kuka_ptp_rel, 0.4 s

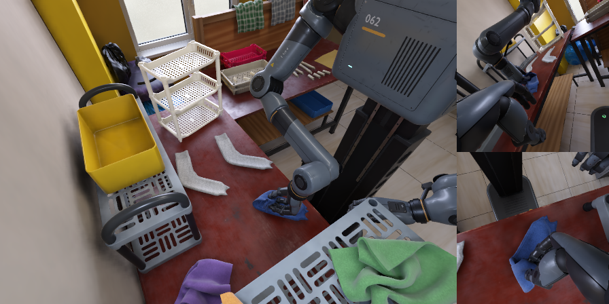R joints 33 19 -83 98 27 -93 -34, 360 -17 48, 41 -65 -64, -35 54 -76, 7, tips 17 34 124, 24 58 125, 6 57 125, -13 51 121. L joints -60 53 -32 125 -7 5 6, 158 177 57, 18 -17 -97, -69 68 -25, 52, tips 17 -12 124, 27 -81 124, 6 -81 124, -16 -82 121. Torso joints 756. Base. Camera 669 255 743, -30 -59 -75, -87 49 -3

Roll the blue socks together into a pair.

R: PTP_REL {A1 -0.18, A2 0.52, A3 -2.69, A4 1.77, A5 -1.41, A6 0.72, A7 -1.89}
R: GRIP(3.5)
L: GRIP(52.3)
